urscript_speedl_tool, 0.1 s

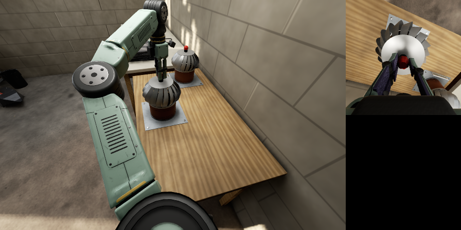R -63 328 609, 0 100 0, -56 0 83, 27. Base. Head -6 45. Camera 1349, 0 71 70, 100 0 0

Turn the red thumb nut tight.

speedl(in_tool([0.000, 0.004, 0.001, -0.01, -0.01, 2.06]), a=5)
rq_move(255)
set_base([0.000, 0.000, 0.00])
set_head([0.00, 0.00])
